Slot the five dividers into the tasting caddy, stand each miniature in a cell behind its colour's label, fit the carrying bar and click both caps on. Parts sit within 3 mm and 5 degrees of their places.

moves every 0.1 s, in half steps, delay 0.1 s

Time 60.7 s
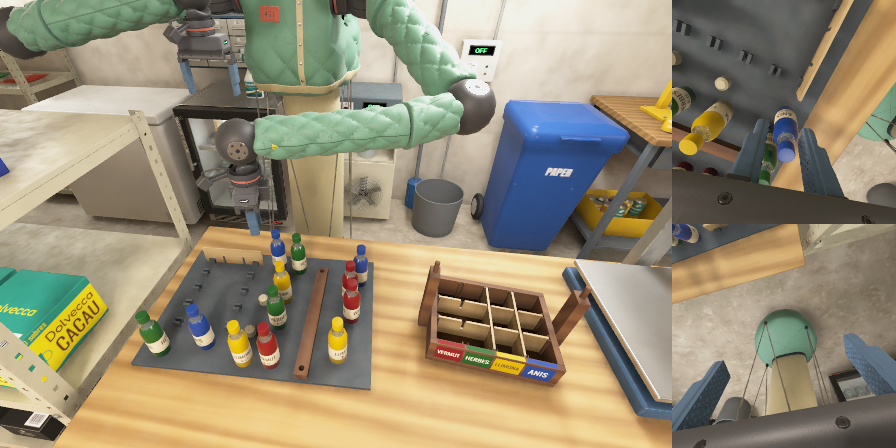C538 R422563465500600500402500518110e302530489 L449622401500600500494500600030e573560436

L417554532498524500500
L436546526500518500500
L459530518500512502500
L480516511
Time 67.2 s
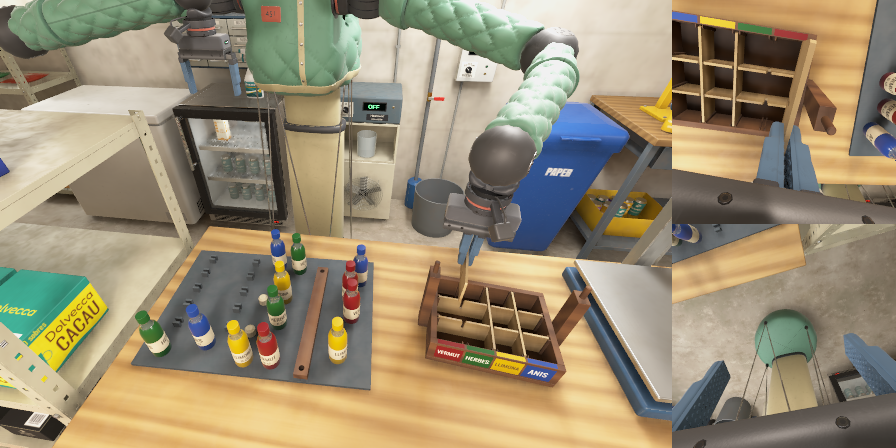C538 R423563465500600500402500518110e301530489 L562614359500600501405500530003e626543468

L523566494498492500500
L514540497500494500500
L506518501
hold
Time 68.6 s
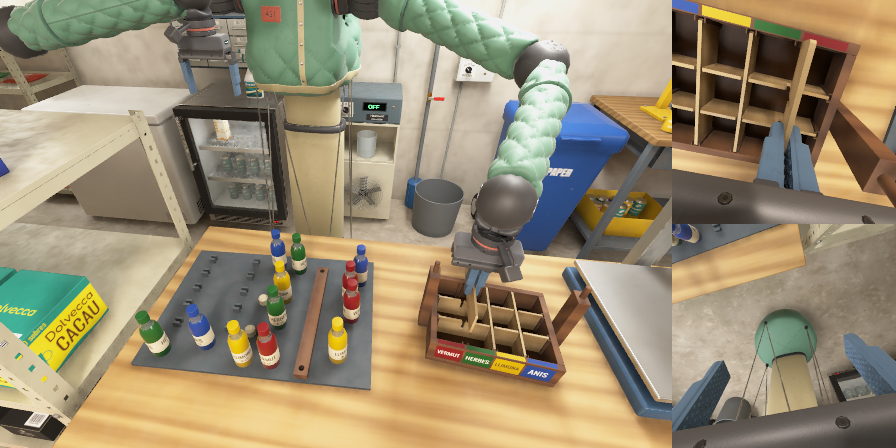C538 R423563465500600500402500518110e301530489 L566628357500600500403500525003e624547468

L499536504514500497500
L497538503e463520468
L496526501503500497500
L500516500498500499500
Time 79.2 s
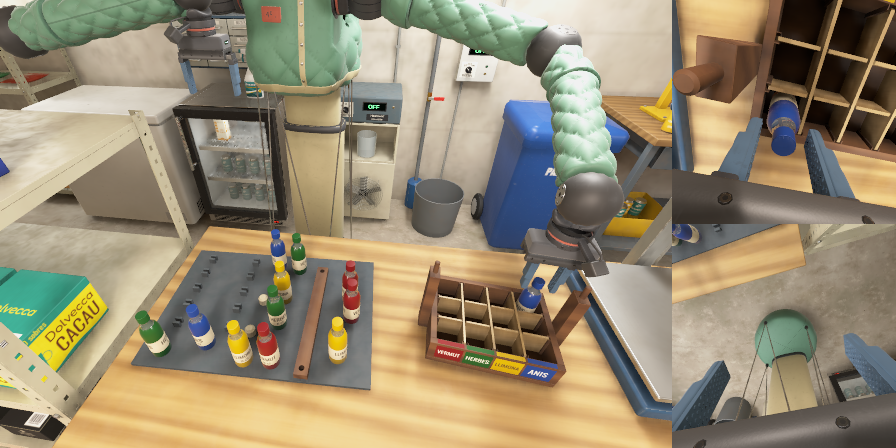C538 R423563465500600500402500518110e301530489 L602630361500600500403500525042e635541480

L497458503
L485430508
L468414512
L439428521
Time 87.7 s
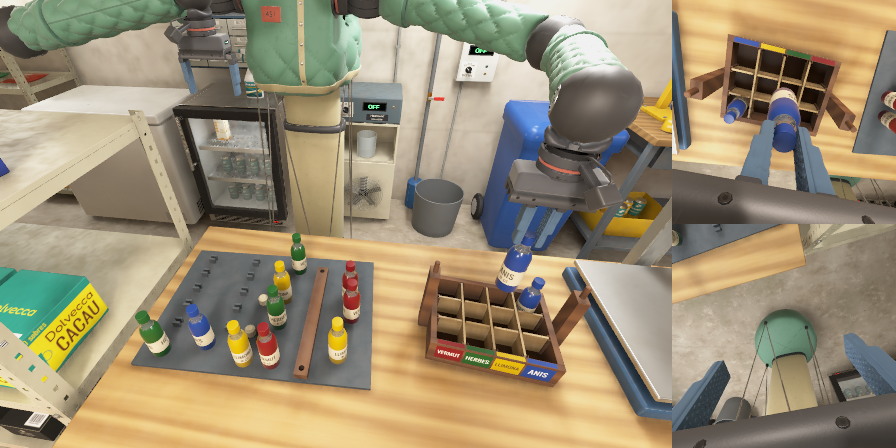C538 R423563465500600500402500518110e301530489 L581589349500600500403500525020e628535468

L591530503e506504509
L577526504e503500505
L550514504
L526506504
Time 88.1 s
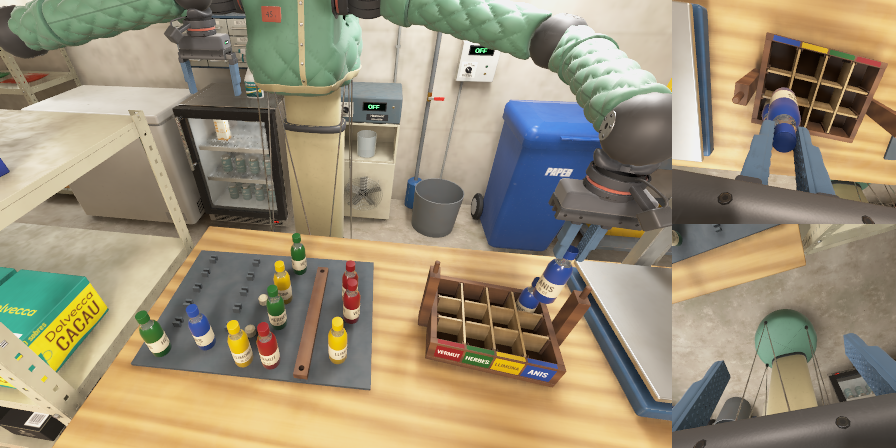C538 R423563465500600500402500518110e301530489 L598596349500600500403500525020e631534472

L509498502
hold
hold
hold
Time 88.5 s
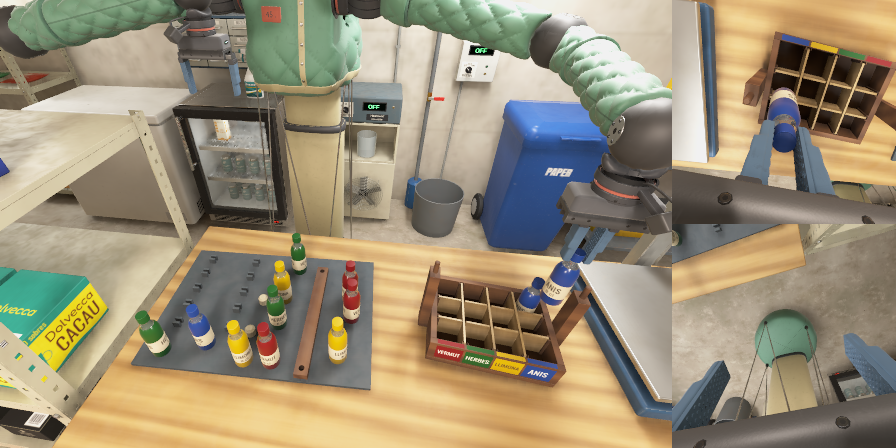C538 R423563465500600500402500518110e301530489 L599596349500600500403500525020e631534472

hold
hold
L497494505
L495494505
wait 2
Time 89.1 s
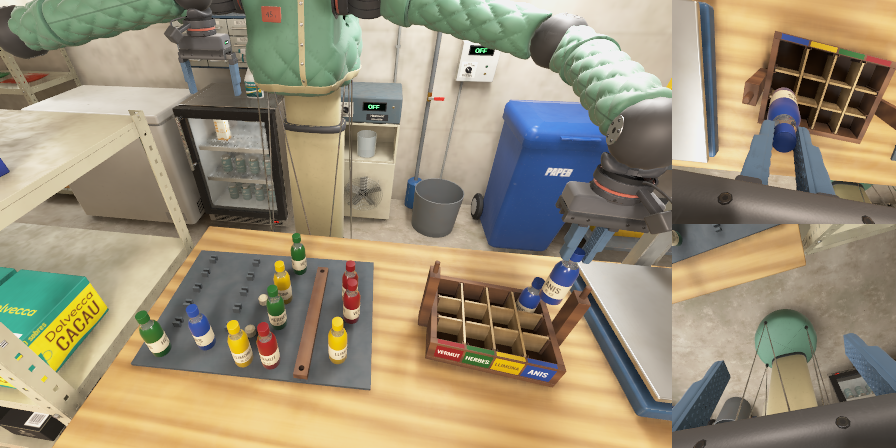C538 R423563465500600500402500518110e301530489 L599596349500600500403500525020e632534473

hold
L499508502
L498524500
L496550501
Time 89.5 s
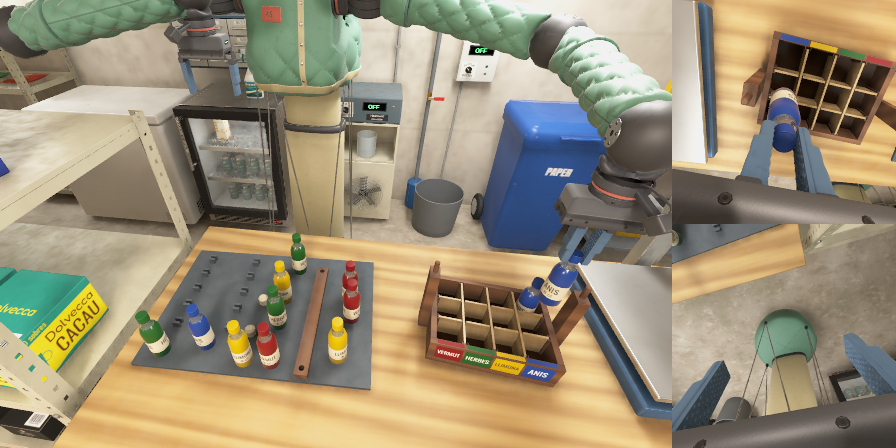C538 R423563465500600500402500518110e301530489 L599598349500600500403500525020e631534472

L497570503
L497584503
L499586502
L499578504
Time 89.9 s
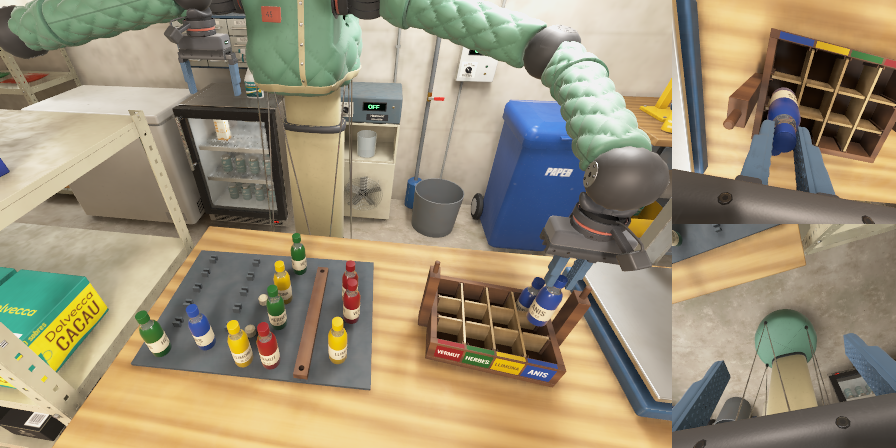C538 R423563465500600500402500518110e301530489 L599617348500600500403500525020e629542471

L499568504e473530480
L497544503
L499524504
L499508504
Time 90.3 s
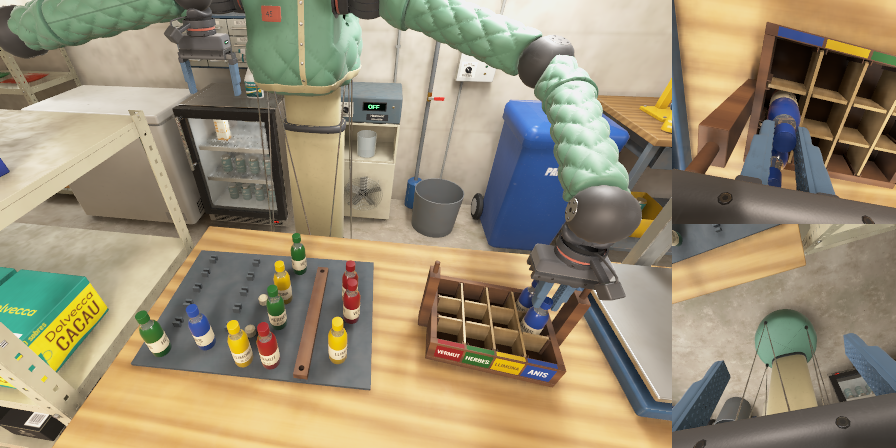C538 R423563465500600500402500518110e301529489 L599629349500600500403500525020e627545470

hold
hold
hold
L499498502500500500522
hold
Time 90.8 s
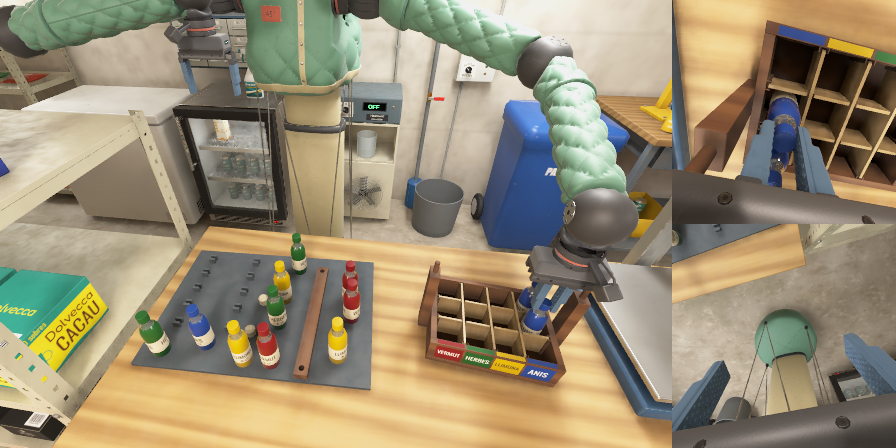C538 R423563465500600500402500518110e301530489 L599629349500600500403500525020e627546470

hold
hold
L499492502
L499474502
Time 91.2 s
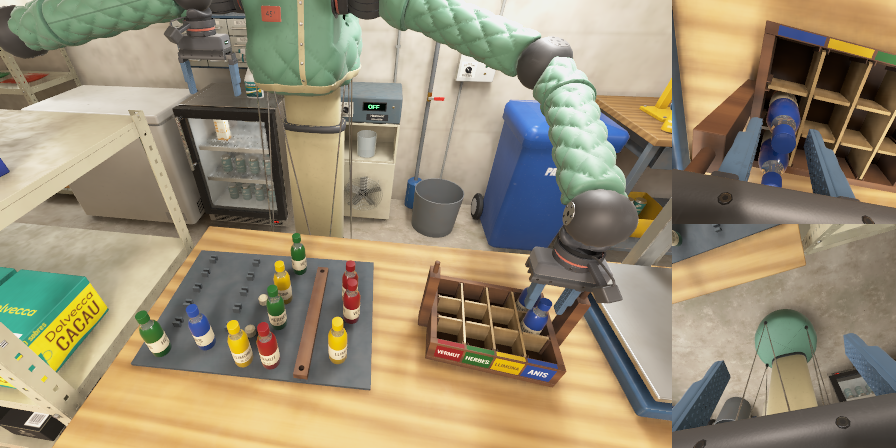C538 R423563465500600500402500518110e301530489 L599630349500600500403500525042e627546470

L499452504
L499424504
L493406504
L464420503
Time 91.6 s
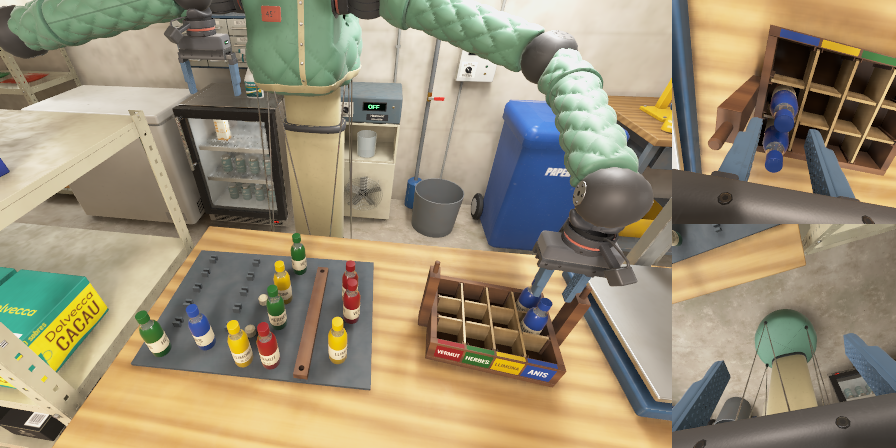C538 R423563465500600500402500518110e301529489 L598615349500600500403500525042e629541472

L434448501e479492472
L408480501
L391496499
L383506501
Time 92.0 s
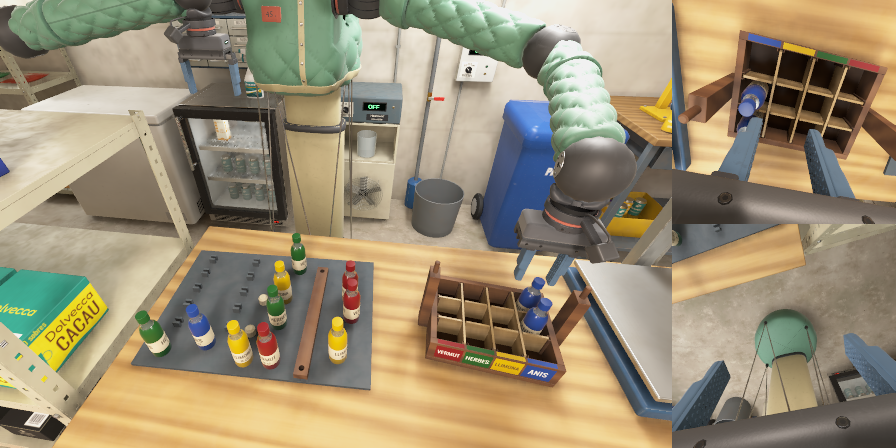C538 R423563465500600500402500518110e301530489 L584609348500600500403500525042e627540469

L385506503
L386506505e448522453
L390504506e445520451
L388502504e441522450
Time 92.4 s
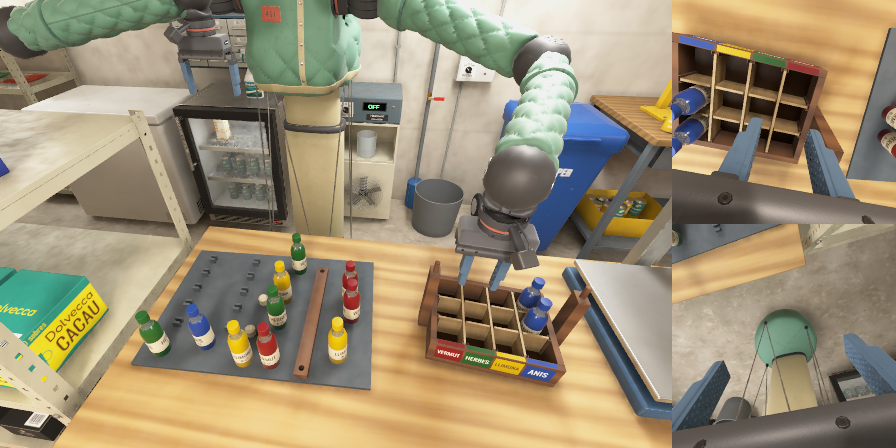C538 R423563465500600500402500518110e301530489 L556612348500600500403500525042e618545460

L385504503e435526450
L385506501e430526449
L387506502e428524449
L385504503e427524452
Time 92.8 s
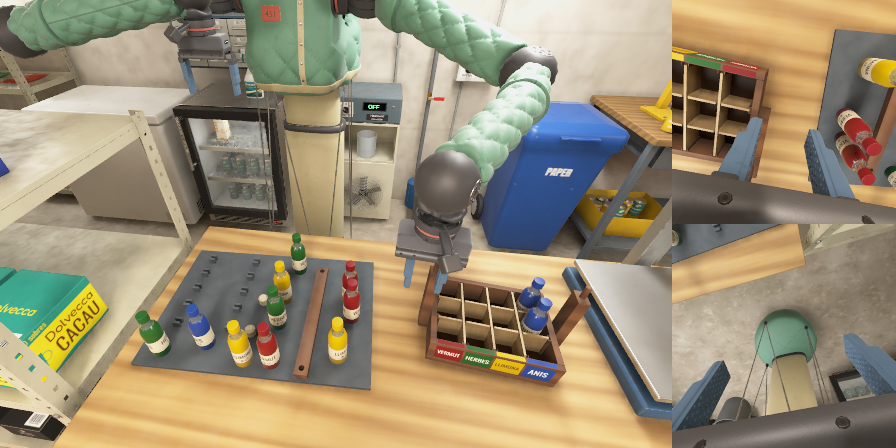C538 R423563465500600500402500518110e302530489 L532614348500600500403500525042e606549451

L385504503e422522451
L387504502e419522454
L387504502e415522454
L388506504e411520455
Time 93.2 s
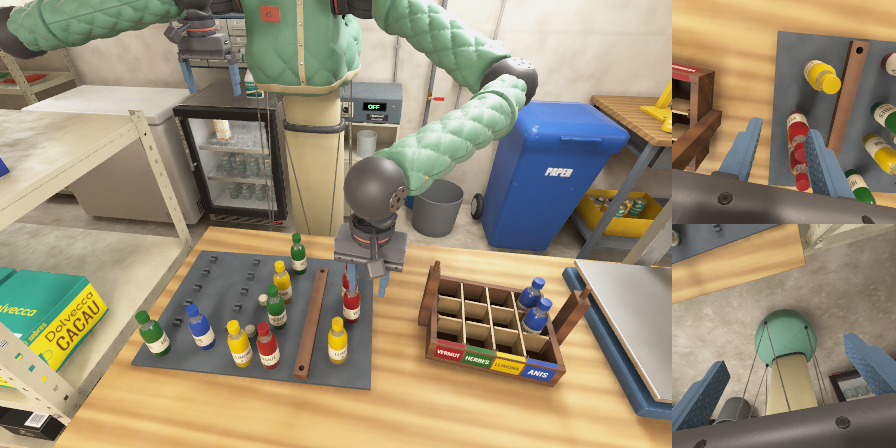C538 R423563465500600500402500518110e302529489 L507615348500600500403500525042e592552442

L388506504e410520458
L385504503e404518459
L387504502e400518462
L389504502e399516464
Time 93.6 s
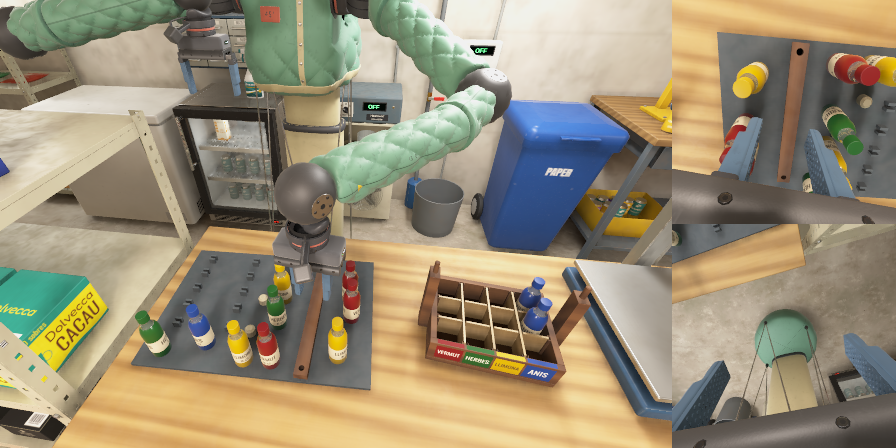C538 R422563465500600500402500518110e302529489 L482617348500600500403500525042e575555435

L387506502e395512465
L389504502
L385504503
L390506504
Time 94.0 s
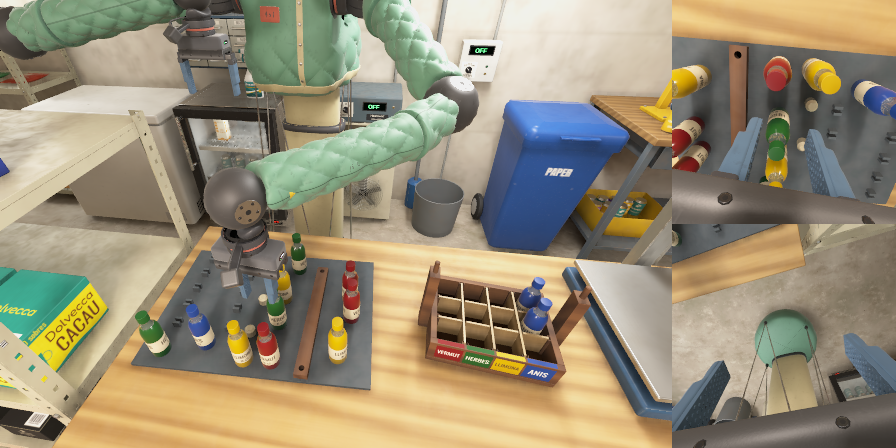C538 R422563465500600500402500518110e302529489 L461619348500600500403500525042e561557430

L390506504
L396506502e388502486
L408504501e394496488
L433500502
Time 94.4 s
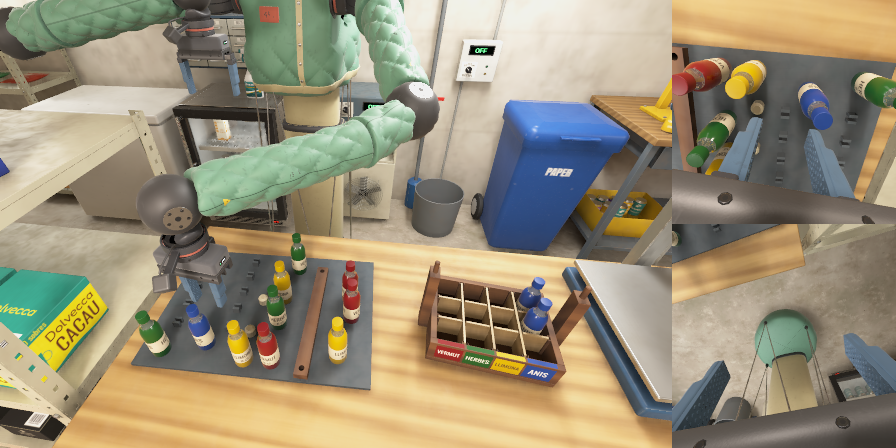C538 R422563465500600500402500518110e302529489 L435621348501600500403500525042e535558426

L460500503
L486498501
L499496502
hold
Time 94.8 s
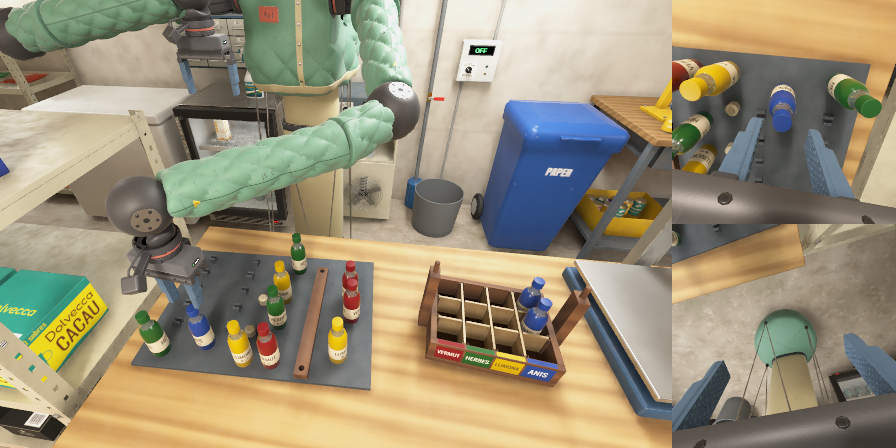C538 R422563465500600500402500518110e302529488 L429622348500600500403500525042e530558425

hold
hold
hold
L502498501
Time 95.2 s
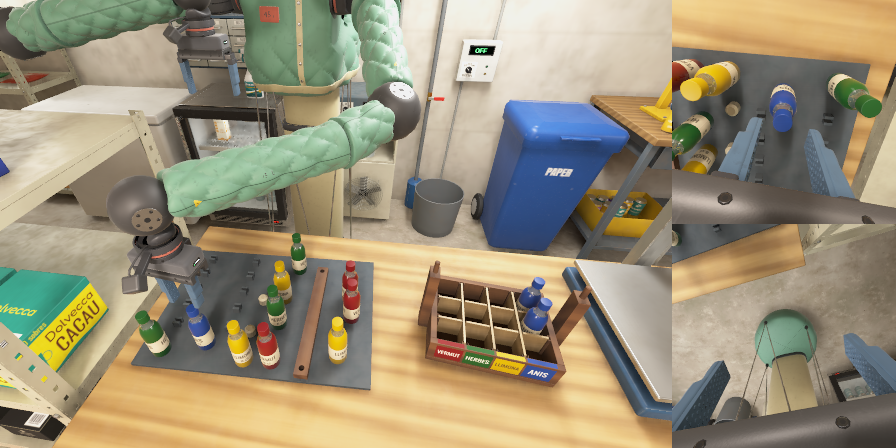C538 R422563465500600500402500518110e302529489 L429622348500600500403500525042e530558425

L504498501
hold
hold
hold
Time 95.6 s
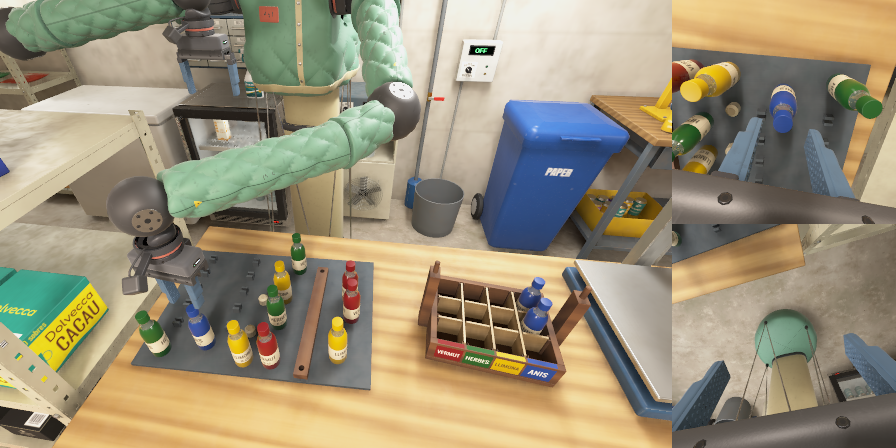C538 R422563465500600500402500518110e302529488 L429622347500600500403500525042e530558425

hold
L503516503
L503536505
L503542505
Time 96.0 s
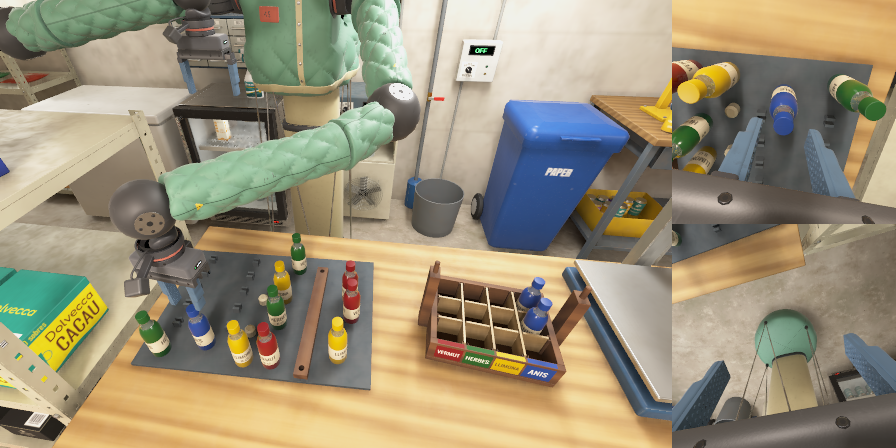C538 R422563465500600500402500518110e302529489 L429625348500600500403500525042e530559426

L504534501
L504520501
hold
hold
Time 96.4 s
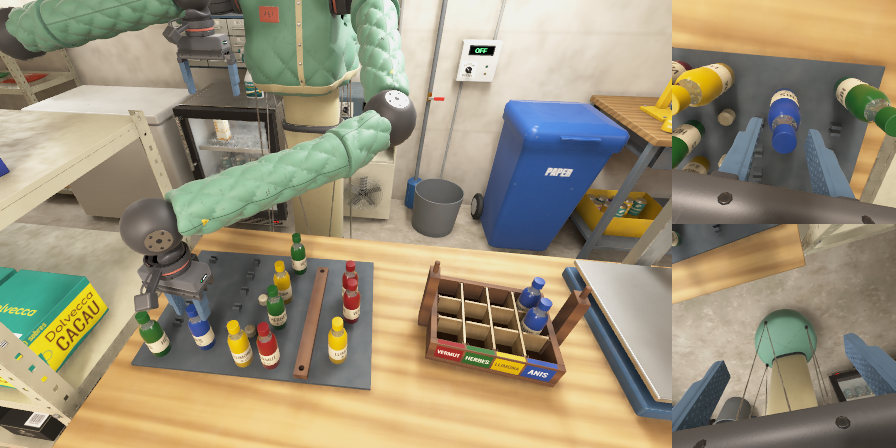C538 R422563465500600500402500518110e302529489 L429631348500600500403500525042e529563427

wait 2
L502496501500500500460
L502496501500500500460
L503496503500500500460
L503498503500500500464
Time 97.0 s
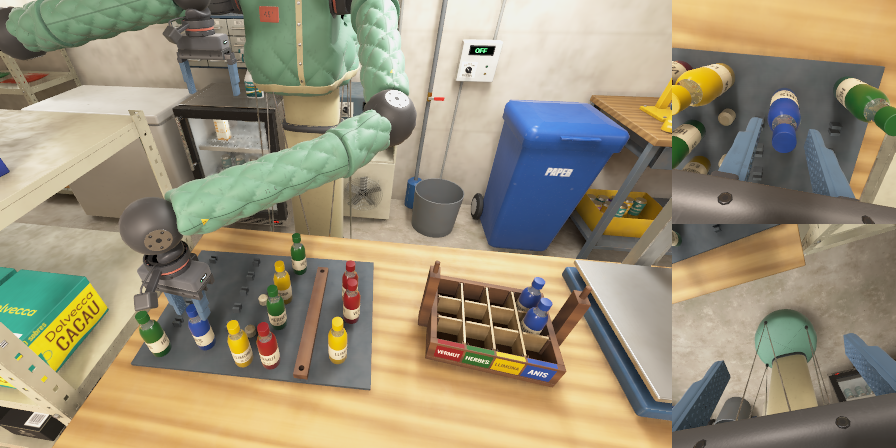C538 R422563465500600500402500518110e302529489 L429631348500600500403500525036e529562427

hold
hold
L502488501
L502470501
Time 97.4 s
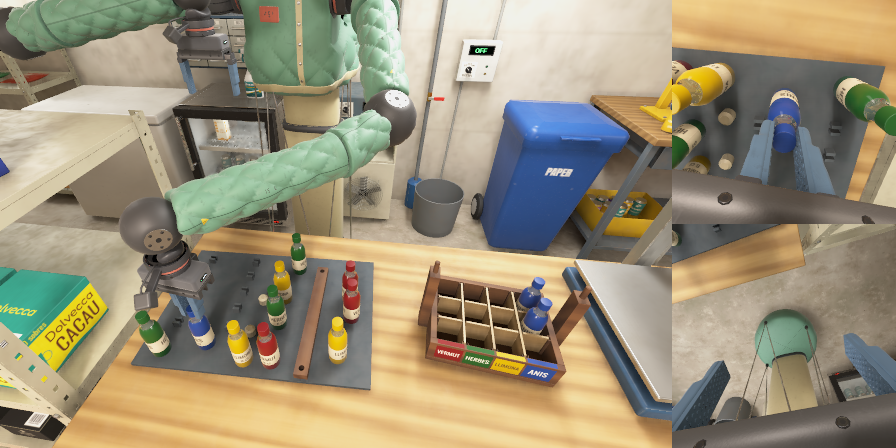C538 R422563465500600500402500518110e302529489 L429631348501600500403501525020e529562427

L511442504e498476492
L529418508e520466489
L551404508e541464490
L570410510500500502500e554470495
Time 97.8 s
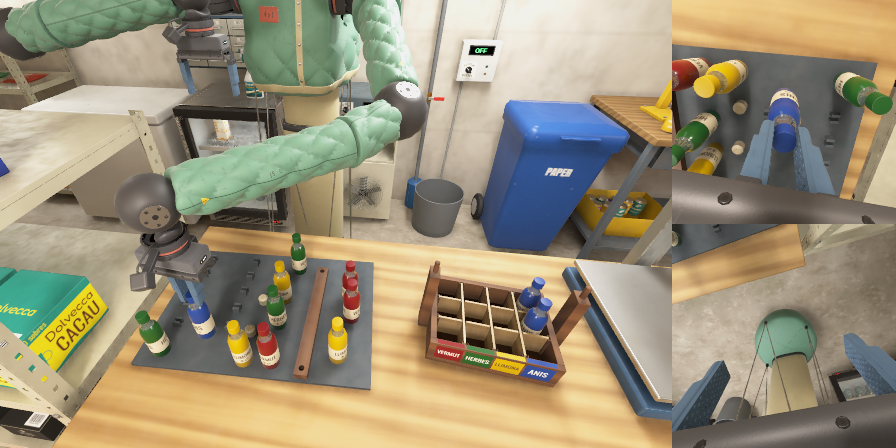C538 R422563465500600500402500518110e302529488 L435616349501600500403501525020e538556425

L582422509e560476500
L589428510e564476503
L593440509e565480507
L603450508e571484512
